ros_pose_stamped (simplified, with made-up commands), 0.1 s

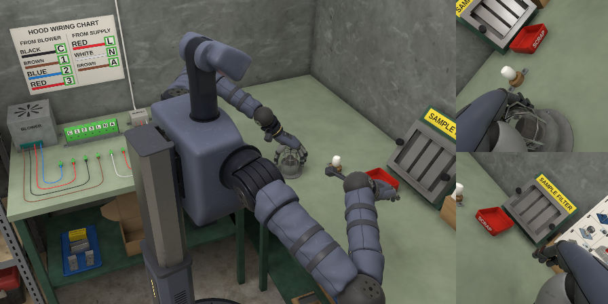R 454 -264 1023, 19 4 -98, 96 20 19, 96, tips 15 -12 123, 21 106 124, 4 106 125, -13 107 122, -28 104 102. L 481 173 904, -1 1 -100, -82 57 1, 84, tips 15 3 124, 21 -96 126, 4 -96 125, -12 -97 122, -27 -97 106. Base. Camera -384 -891 1911, 40 71 -57, 86 -51 -3
right_pose: {position: {x: 0.4539, y: -0.2641, z: 1.0227}, orientation: {x: 0.630, y: 0.771, z: 0.075, w: 0.062}}
right_gripper: {position: 0.0960}
right_thumb: {thumb_x: 0.0150, thumb_y: -0.0121, thumb_z: 0.1231}
right_index: {index_x: 0.0211, index_y: 0.1057, index_z: 0.1242}
right_middle: {middle_x: 0.0039, middle_y: 0.1063, middle_z: 0.1253}
right_ring: {ring_x: -0.0125, ring_y: 0.1067, ring_z: 0.1216}
right_little: {little_x: -0.0282, little_y: 0.1044, little_z: 0.1022}
left_pose: {position: {x: 0.4810, y: 0.1731, z: 0.9037}, orientation: {x: 0.465, y: -0.886, z: -0.006, w: 0.001}}
left_gripper: {position: 0.0836}
left_thumb: {thumb_x: 0.0147, thumb_y: 0.0027, thumb_z: 0.1243}
left_index: {index_x: 0.0213, index_y: -0.0959, index_z: 0.1257}
left_middle: {middle_x: 0.0040, middle_y: -0.0959, middle_z: 0.1253}
left_ring: {ring_x: -0.0124, ring_y: -0.0966, ring_z: 0.1218}
left_little: {little_x: -0.0274, little_y: -0.0966, little_z: 0.1063}
base: {forward: 0.0000, left: 0.0000, turn_left: 0.000}

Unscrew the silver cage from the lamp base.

right_pose: {position: {x: 0.4541, y: -0.2641, z: 1.0230}, orientation: {x: 0.630, y: 0.771, z: 0.075, w: 0.062}}
right_thumb: {thumb_x: 0.0149, thumb_y: -0.0120, thumb_z: 0.1231}
right_ring: {ring_x: -0.0126, ring_y: 0.1067, ring_z: 0.1216}
left_pose: {position: {x: 0.4826, y: 0.1731, z: 0.9044}, orientation: {x: 0.357, y: -0.934, z: -0.002, w: 0.002}}
left_gripper: {position: 0.0839}
left_thumb: {thumb_x: 0.0148, thumb_y: 0.0029, thumb_z: 0.1245}
left_index: {index_x: 0.0213, index_y: -0.0966, index_z: 0.1257}
left_middle: {middle_x: 0.0040, middle_y: -0.0964, middle_z: 0.1251}
left_ring: {ring_x: -0.0123, ring_y: -0.0969, ring_z: 0.1216}
left_little: {little_x: -0.0273, little_y: -0.0966, little_z: 0.1064}
